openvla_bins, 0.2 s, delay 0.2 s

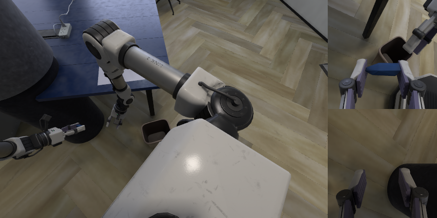R -296 95 788, -48 72 50, -87 -31 -39, 45. L -443 94 705, 53 -25 81, 85 19 -49, 41. Camera 1379, 0 -48 -88

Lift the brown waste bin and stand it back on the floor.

152 141 154 113 155 146 134 132 130 139 131 123 131 94
